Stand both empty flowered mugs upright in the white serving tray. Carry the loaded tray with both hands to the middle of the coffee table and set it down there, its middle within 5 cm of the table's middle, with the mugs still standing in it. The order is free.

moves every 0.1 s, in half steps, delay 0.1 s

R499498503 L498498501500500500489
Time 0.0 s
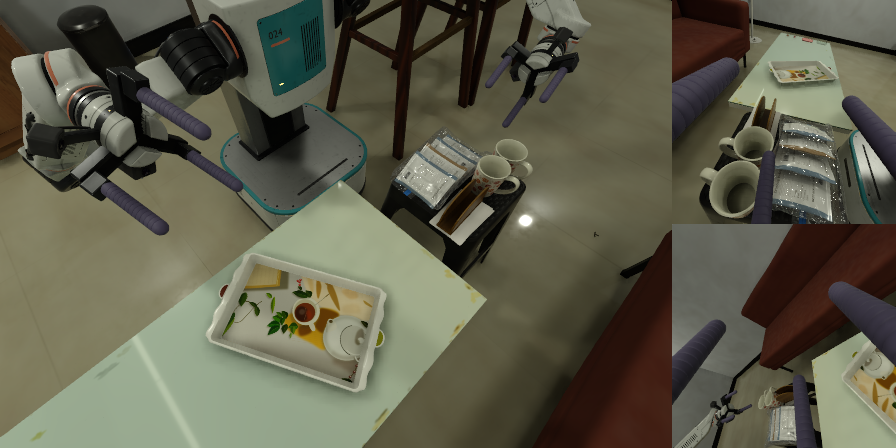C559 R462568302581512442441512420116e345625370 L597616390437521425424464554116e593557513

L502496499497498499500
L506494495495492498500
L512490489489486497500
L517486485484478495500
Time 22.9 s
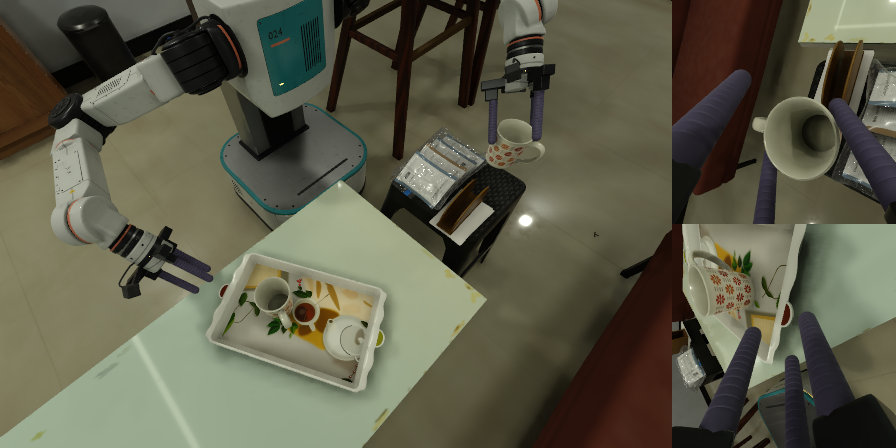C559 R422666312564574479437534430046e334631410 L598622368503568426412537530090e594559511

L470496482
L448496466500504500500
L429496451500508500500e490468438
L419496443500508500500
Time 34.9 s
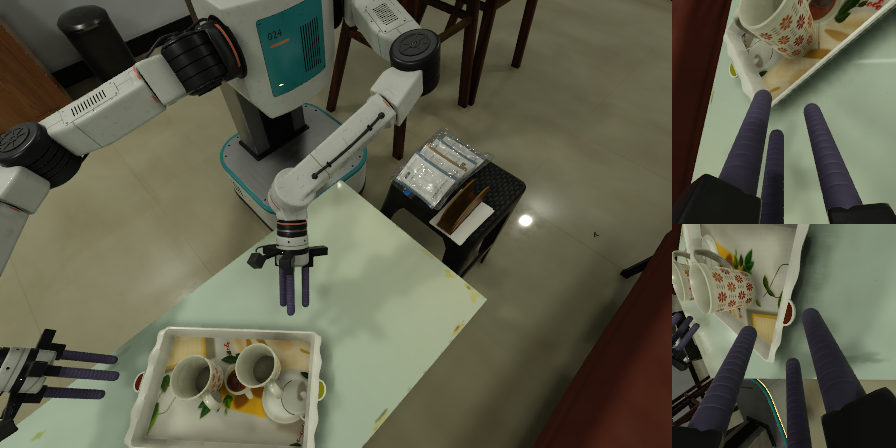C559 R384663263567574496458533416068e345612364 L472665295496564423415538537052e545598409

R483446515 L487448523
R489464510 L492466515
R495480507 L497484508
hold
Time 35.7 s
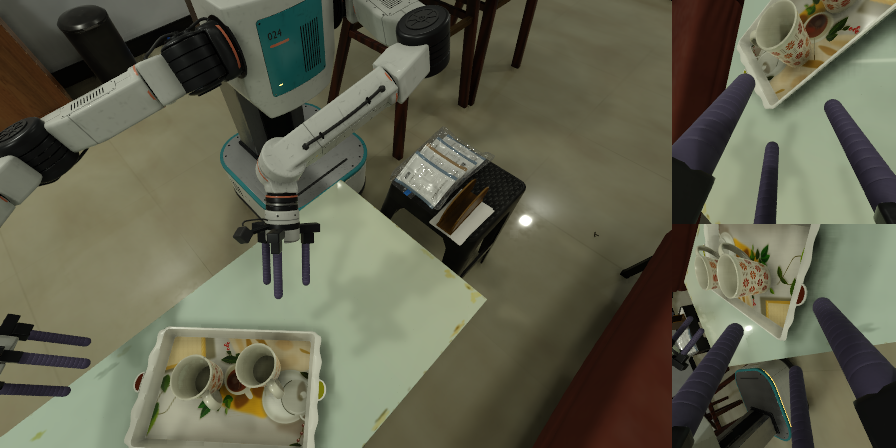C559 R379651266567574496458533415082e343611366 L469653301496565424415538537081e546589410

hold
hold
hold
hold
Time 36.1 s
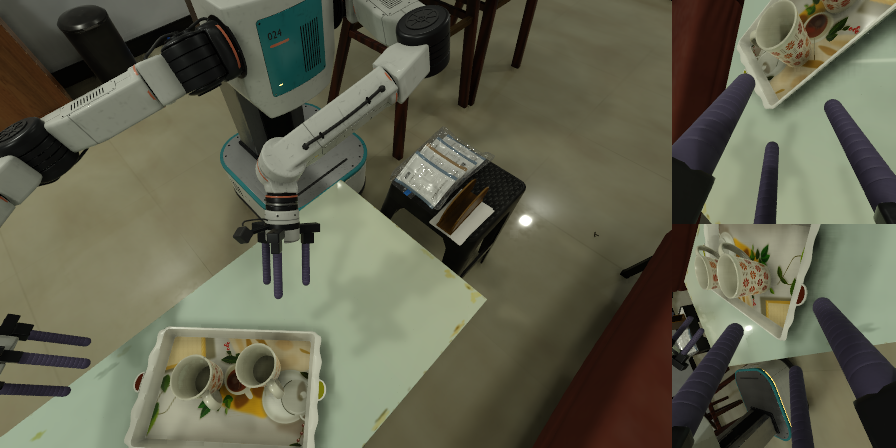C559 R379651266567574496458533415082e343611366 L469653301496565424415538537081e546589410

hold
hold
hold
hold
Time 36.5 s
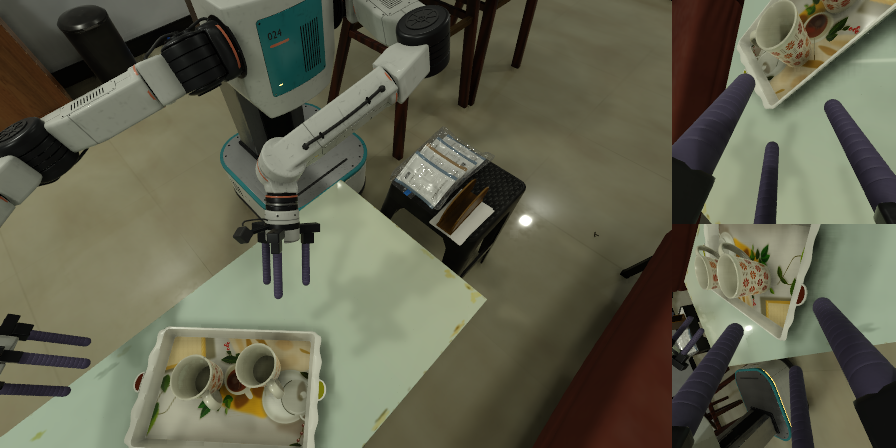C559 R379651266567574496458533415082e343611366 L469653301496565424415538537081e546589410

done
